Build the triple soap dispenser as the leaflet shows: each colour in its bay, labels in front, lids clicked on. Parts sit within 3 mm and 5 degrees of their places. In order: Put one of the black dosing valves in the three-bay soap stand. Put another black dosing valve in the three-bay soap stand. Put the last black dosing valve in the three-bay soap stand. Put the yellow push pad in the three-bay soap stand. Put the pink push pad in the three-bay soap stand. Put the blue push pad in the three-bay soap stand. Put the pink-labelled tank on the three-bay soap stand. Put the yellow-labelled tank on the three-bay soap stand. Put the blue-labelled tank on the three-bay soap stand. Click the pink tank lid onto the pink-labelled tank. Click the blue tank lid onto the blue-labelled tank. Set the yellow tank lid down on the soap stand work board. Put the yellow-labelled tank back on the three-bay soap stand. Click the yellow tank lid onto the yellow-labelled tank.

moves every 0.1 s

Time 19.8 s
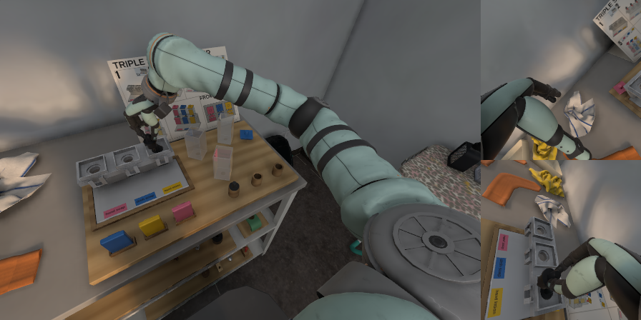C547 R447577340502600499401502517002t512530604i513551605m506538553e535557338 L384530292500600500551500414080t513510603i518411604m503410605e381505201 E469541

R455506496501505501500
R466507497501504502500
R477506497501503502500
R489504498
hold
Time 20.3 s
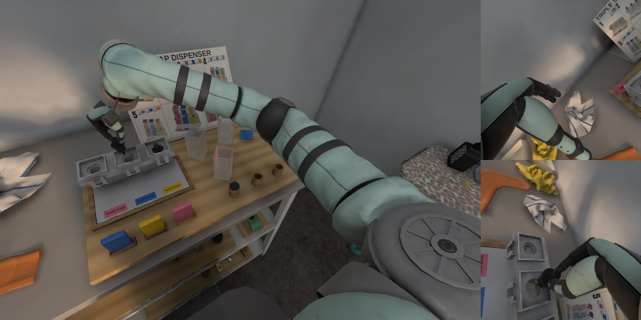C547 R427580339501600500403501524002t512530604i513551605m506538553e520557334 L384530292500600500551500414080t513510603i518411604m503410605e381505201 E469541

Rt501506499i501495499
Rt501503499i500497499m500500501
Rm500499502
Rm500499503
R502499500
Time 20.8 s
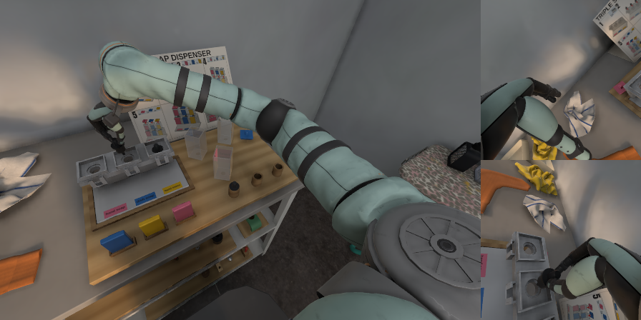C547 R427580339500600500403500524003t513529604i513552605m506537555e520557334 L384530292500600500551500414080t513510603i518411604m503410605e381505201 E469541

hold
hold
hold
R504506501498500502500
R506515503496500503500
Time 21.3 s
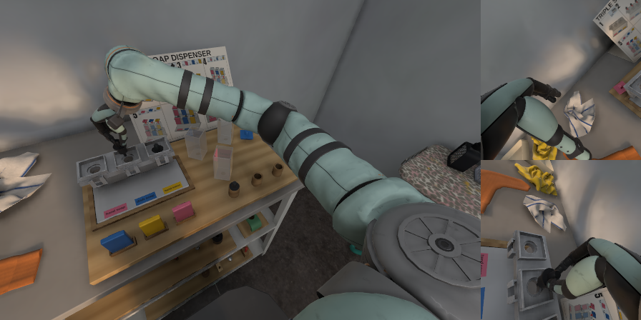C547 R428582339499600499403500524002t513529604i513552605m506537556e521559334 L384530292500600500551500414080t513510603i518411604m503410605e381505201 E469541

R505519502497500502500
R502518500
R501515499
R501513499
R501510499
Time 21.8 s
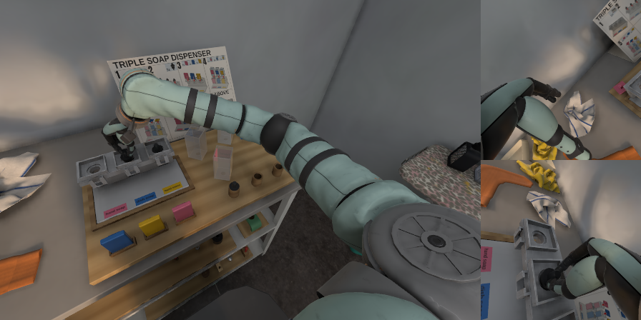C547 R428592340498600496403499524002t513529604i513552605m506537556e524566334 L384530292500600500551500414080t513510603i518411604m503410605e381505201 E469541

R502507500e499509497
hold
hold
hold
R501500499t500503500i500497500m500500501
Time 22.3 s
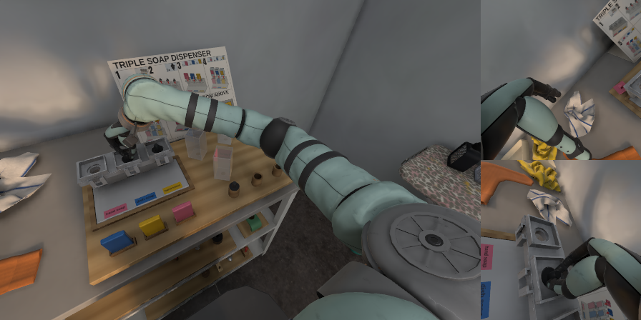C547 R428594340498600496403499524002t513529604i513552605m506537556e524568333 L384530292500600500551500414080t513510603i518411604m503410605e381505201 E469541

Rt500501500i500499500
Rt500499500i500501500m500500499
R501498499m500500499
R501495499t500498500i500502500
R502491500t500497500i500503500
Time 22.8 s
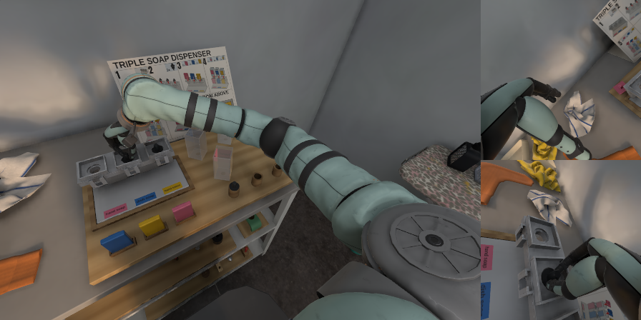C547 R428593340498600496403499524005t513528604i513554605m506537555e524568333 L384531292500600500551500414080t513510603i518411604m503410605e381505201 E469541

R502486500t500496500i500504500
R503483499t500494500m500500502
R511487498500499500500m499500505
R521492497500497500500i500501500m499500505
R532495497500496500500t500498500m499500505 L502498500
